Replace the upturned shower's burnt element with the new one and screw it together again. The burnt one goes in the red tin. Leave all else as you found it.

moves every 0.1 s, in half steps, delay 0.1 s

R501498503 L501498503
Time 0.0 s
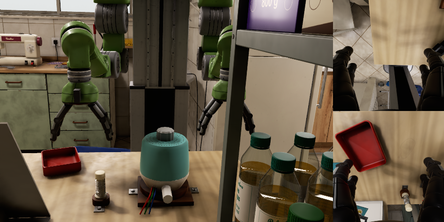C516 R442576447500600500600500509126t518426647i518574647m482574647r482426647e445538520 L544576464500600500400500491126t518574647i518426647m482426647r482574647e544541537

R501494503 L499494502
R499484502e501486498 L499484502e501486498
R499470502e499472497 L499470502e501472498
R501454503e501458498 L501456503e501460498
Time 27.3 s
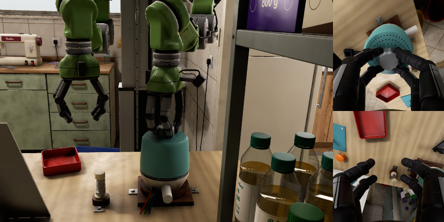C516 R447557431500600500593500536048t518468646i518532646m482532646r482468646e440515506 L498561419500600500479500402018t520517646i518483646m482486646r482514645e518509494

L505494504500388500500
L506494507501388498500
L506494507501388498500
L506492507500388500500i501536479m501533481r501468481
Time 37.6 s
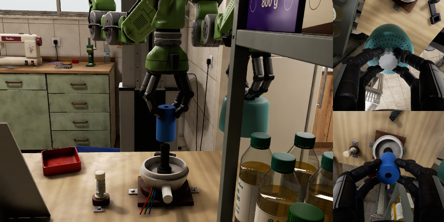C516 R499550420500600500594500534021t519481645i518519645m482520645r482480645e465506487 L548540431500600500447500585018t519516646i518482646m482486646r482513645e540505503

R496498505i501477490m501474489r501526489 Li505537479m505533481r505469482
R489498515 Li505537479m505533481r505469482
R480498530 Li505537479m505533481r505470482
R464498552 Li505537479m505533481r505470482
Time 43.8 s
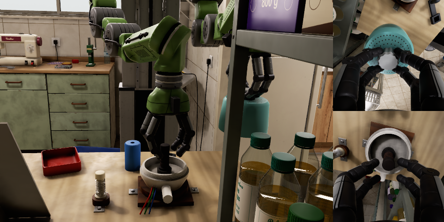C516 R500572415500600500594500534026t519479647i518521647m482521647r482479647e465514485 L548540431500600500447500585018t519516646i518482646m482485646r482513645e540505503

Rt500511496i500484494m500484494r500516494 Li505538478m505534480r505469481
Rt500520491i500471486m500473486r500527486 Li505538478m505534480r505469481
Rt500528486i500461477m500464478r500536478 Li505538478m505534480r505469481
Rm500474483r500526483 Li505538478m505534480r505469481
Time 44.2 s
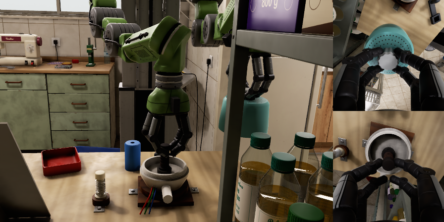C516 R500572415500600500594500534015t519485646i518516646m482505642r482495642e465514485 L548540431500600500447500585018t519516646i518482646m482485646r482513645e540505503

Rt500527486i500461477m500473483r500527483 Li505538478m505534480r505469481
Li505538478m505534480r505469481
Li505538478m505534480r505469481
Li505538478m505534481r505469482
R498492504 Li505538478m505534481r505469482
R498486504 Li505538478m505534480r505469481
R498468504 Li505538479m505534481r505469482
R498456504 Li505538479m505534481r505469482
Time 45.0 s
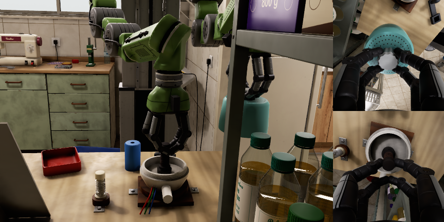C516 R500570415500600500594500534015t519485646i518516646m482505642r482495642e465513485 L548540431500600500447500585018t519516646i518482646m482485646r482513645e540505503

R498452504 Li505538478m505534481r505469482
R498460504 Li505538478m505534481r505469482
R498474504 Li505538478m505534481r505469482
Li505538479m505534481r505469482
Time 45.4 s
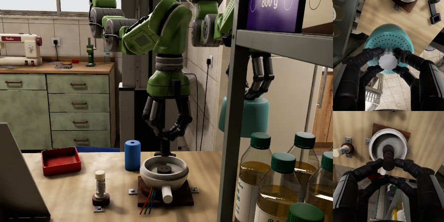C516 R500562415500600500594500534015t519485646i518516646m482505642r482495642e466510484 L548540431500600500447500585018t519516646i518482646m482485646r482513645e540505503

Li505538479m505534481r505469482
Li505538478m505534481r505469482
R497498503 Li505538478m505534481r505469482
R483498508497502501500 Li505538478m505534481r505469482
R464500517494502499500 Li505538478m505534481r505469482
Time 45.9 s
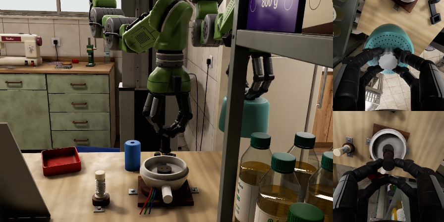C516 R500560415500600500594500534015t519485646i518516646m482505642r482495642e465510485 L548540431500600500447500585018t519516646i518482646m482485646r482513645e540505503

R437502528488504497500 Li505538478m505534481r505469482
R411502537482506496500 Li505538478m505534481r505469482
R397500543480508495500 Li505538478m505534481r505469482
R393500546480508495500 Li505538478m505534481r505469482
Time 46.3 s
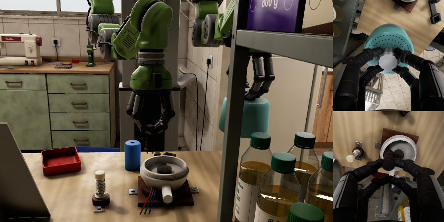C516 R488561419502600491595501531015t519485646i518516646m482505642r482495642e457520494 L548540431500600500447500585018t519516646i518482646m482485646r482513645e540505503

R394502544481506498500 Li505538478m505534481r505469482
R393506542481506498500 Li505538478m505534481r505469482
R396510541482506496500e454538578 Li505538478m505534481r505469482
R398516542484506497500e459532580 Li505538478m505534481r505469482
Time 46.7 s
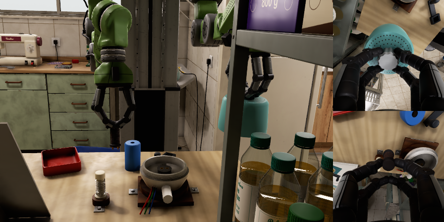C516 R462562429505596474597501525015t519485646i518516646m482505642r482495642e442534516 L548539431500600500447500585018t519516646i518482646m482485646r482513645e540505503

R400522542486506498500 Li505538478m505534481r505469482
R400532542486506496500 Li505538478m505534481r505469482
R400536541488504497500 Li505538478m505534481r505469482
R406536539488504497500 Li505538478m505534481r505469482
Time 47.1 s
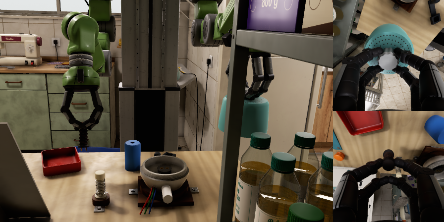C516 R441567436508593463598500521015t519485646i518516646m482505642r482495642e435540533 L548539431500600500447500585018t519516646i518482646m482485646r482513645e540505503

R424528532490504498500 Li505538478m505534481r505469482
R445520524494504499500 Li505538478m505534481r505469482
R470510513497502501500 Li505538478m505534481r505469482
R490504507 Li505538478m505534481r505469482
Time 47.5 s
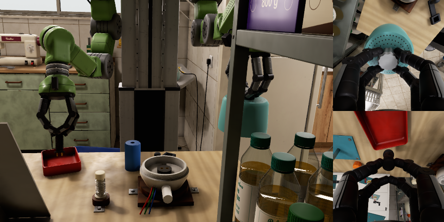C516 R426573442509590457598499519015t519485646i518516646m482505642r482495642e435542540 L548539431500600500447500585018t519516646i518482646m482485646r482513645e540505503

R501500503499500502500 Li505538478m505534481r505469482
Li505538478m505534481r505469482
Li505538478m505534481r505469482
Li505538478m505534480r505469482
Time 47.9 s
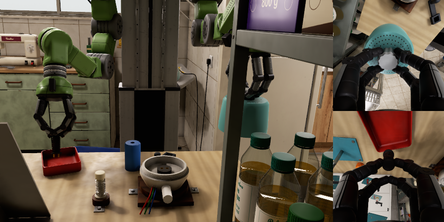C516 R425573442508590457598500519015t519485646i518516646m482505642r482495642e435542540 L548540431500600500447500585018t519516646i518482646m482485646r482513645e540505503

Li505538478m506534480r505469482
Li505538478m506534481r505469482
Li505538478m506534481r505469482
Li505538478m506534480r505469482
Li505538478m506534480r506469482
Li505538478m506534480r506469482
Li505538478m506534480r506469482
R501502503 Li505538478m506534480r506469482
R500512509500504500500 Li505538478m506534480r506469482
R501524513500506500500 Li505538478m506534480r506469482
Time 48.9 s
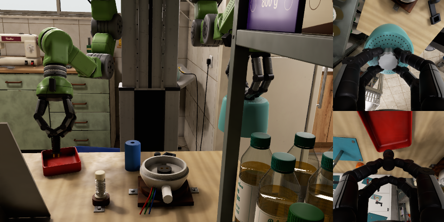C516 R425574442508590457598500519015t519485646i518516646m482505642r482495642e435543541 L548540431500600500447500585018t519516646i518482646m482485646r482513645e540505503

R500538515500506500500 Li505538478m506534480r506469482
R500546515500506500500 Li505538478m506534480r506469482
R498542519 Li505538478m506534480r506469482
R498532523 Li505538478m506534480r506469482
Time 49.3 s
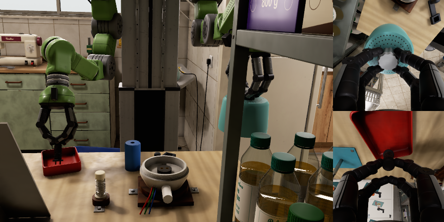C516 R425582445506590457599500514015t519485646i518516646m482505642r482495642e436544546 L548540431500600500447500585018t519516646i518482646m482485646r482513645e540505503

R497524527 Li505538478m506534480r506469482
R498520530 Li505538478m506534480r506469482
R496524529 Li505538478m506534480r506469482
R497526527 Li505538478m506534480r506469482
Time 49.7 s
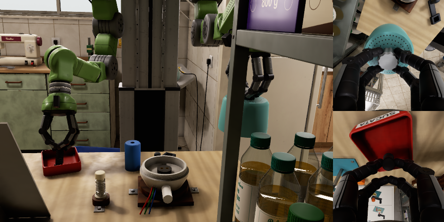C516 R424587450506590457599500514015t518485646i518516646m482505642r482495642e438545552 L548539431500600500447500585018t519516646i518482646m482485646r482513645e540505503

R496526523 Li505538478m506534480r506469482
R498524519500500500500 Li505538478m506534480r506469482
R499518513t500526486i500463478m500474483r500526483 Li505538478m506534480r506469482
R499514508t500516493i500476489m500484491r500516491 Li505538478m506534480r506469482
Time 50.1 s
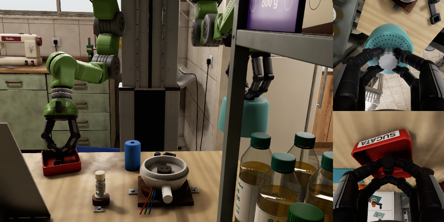C516 R424592454506590456599500514013t519486645i518515645m482505642r482495642e439545556 L548540431500600500447500585018t519516646i518482646m482485646r482513645e540505503

R499508506t500503499i500496499m500497499r500503499 Li505538478m506534480r506469482
Rt500499500i500501500m500501500r500499500 Li505538478m506534480r506469482
Rt500499500i500501500m500501500r500499500 Li505538478m506534480r506469482
Rt500499500i500501500m500501500r500499500 Li505538478m506534480r506469482
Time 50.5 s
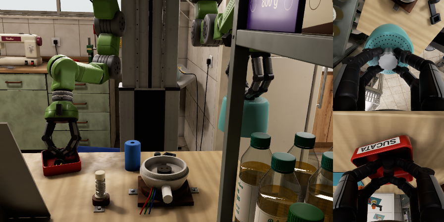C516 R424594455506590456599500514018t518483646i518517646m482507643r482493643e439545557 L548540431500600500447500585018t519516646i518482646m482485646r482513645e540505503

Rt500499500i500502500m500502500r500498500 Li505538478m506534480r506469482
Rt500497500i500504500m500503500r500497500 Li505538478m506534480r506469482
Rt500497499 Li505538478m506534480r506469482
Rt500499499i500503499 Li505538478m506534480r506469482
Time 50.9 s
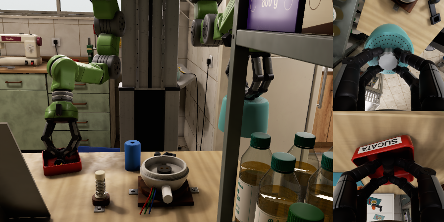C516 R424594455506590457599500514023t518480646i518519646m482509643r482491643e439545557 L548540431500600500447500585018t519516646i518482646m482485646r482513645e540505503

Rt500501500 Li505538478m506534480r506469482
Ri500502500 Li505538478m506534480r506469482
Rt500501500 Li505538478m506534480r506469482
Rm500501500r500499500 Li505538478m506534480r506469482
Ri500501500 Li505538478m506534480r506469482
Li505538478m506534480r506469482
R499494502i500500501 Li506538478m506534480r506469482
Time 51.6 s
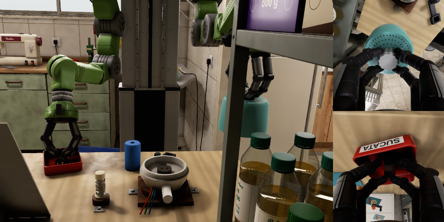C516 R424594455506590457599500514024t518481646i518521645m482511643r482489643e439545557 L548540431500600500447500585018t519516646i518482646m482485646r482513645e540505503

R499484502 Li506538478m506534480r506469482
R499466502t500499500m500505501r500496501 Li506538478m506534480r506469482
R501442503t500498501m500508503r500493503 Li506538478m506534480r506469482
R504426495m500508503r500492503 Li506538478m506534480r506469482
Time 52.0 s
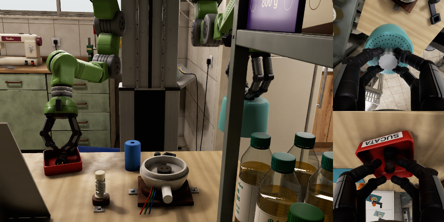C516 R424587455506590456599500514026t518480646i518522647m482515644r482485644e439544556 L548540431500600500447500585018t519516646i518482646m482485646r482513645e540505503

R515424482506498501500m500506502r500494502 Li506538478m506534480r506469482
R528436462512496503500t500496500i500504500m500507501r500492501 Li506538478m506534480r506469482
R544456437518494504500t500496500m500506501 Li506538478m506534480r506469482
R557470418523492504500 Li506538478m506534480r506469482
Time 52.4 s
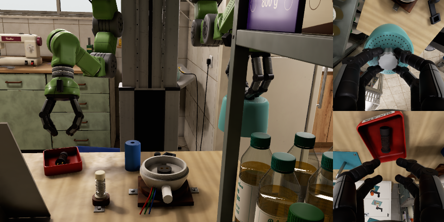C516 R429574447505593463599501517032t518476646i518524647m482523646r482477646e435542542 L548539431500600499447500585018t519516646i518482646m482485646r482513645e540505503

R562476412524492504500 Li506538478m506534480r506469482
R564480413524492504500 Li506538478m506534480r506469482
R565484415522492505500m500501500 Li506538478m506534480r506469482
R565490415520490505500 Li506538478m506534480r506469482
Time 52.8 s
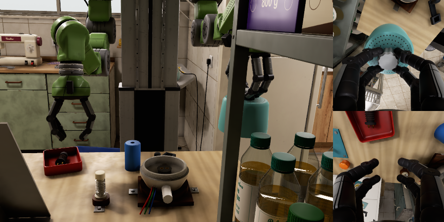C516 R444570428502598481597502523034t518475647i518525647m482525647r482475646e438533513 L548540431500600500447500585018t519516646i518482646m482485646r482513645e540505503

R564502417518490504500 Li506538478m506534480r506469482
R562514416516490503500 Li506538478m506534480r506469482
R559520417514490502500 Li506538478m506534480r506469482
R554518425511490500500 Li506538478m506534480r506469482
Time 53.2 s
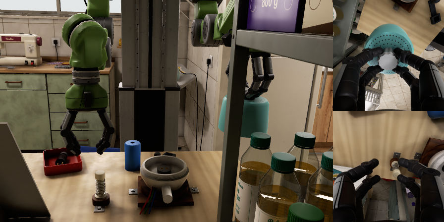C516 R458573410500600496595501530034t518475647i518525647m482525647r482475646e445521489 L548540431500600499447500585018t519516646i518482646m482485646r482513645e540505503

R540512446507494499500 Li506538478m506534480r506469482
R524508467503496499500 Li506538478m506534480r506469482
R509504489 Li506538478m506534480r506469482
Li506538478m506534480r506469482
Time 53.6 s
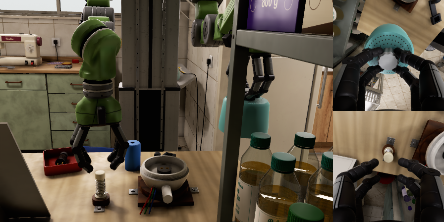C516 R464575402499600501594500533034t518475647i518525647m482525647r482475646e449512478 L548540431500600500447500585018t519516646i518482646m482485646r482513645e540505503

Li506538478m506534480r506469482
Li506538478m506534480r506469482
Li506538478m506534480r506469482
Li506538478m506534480r506469482
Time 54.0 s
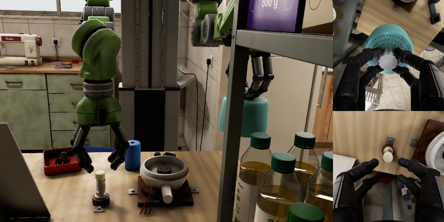C516 R464575402500600500594500533034t518475647i518525647m482525647r482475646e449513479 L548539431500600500447500585018t519516646i518482646m482485646r482513645e540505503

R497500501 Li506538478m506534480r506469482
R498500504 Li506538478m506534480r506469482
Li506538478m506534480r506470482
Li506538478m506534480r506470482
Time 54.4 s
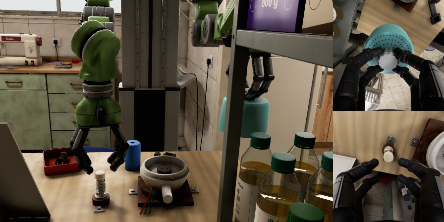C516 R464575402500600500594500533034t518475647i518525647m482525647r482475646e449513479 L548540431500600500447500585018t519516646i518482646m482485646r482513645e540505503

R498498504 Li506538478m506534480r506469482
R498500504 Li506538478m506534480r506469482
R498508504 Li506538478m506534480r506469482
R498518504 Li506538478m506534480r506469482
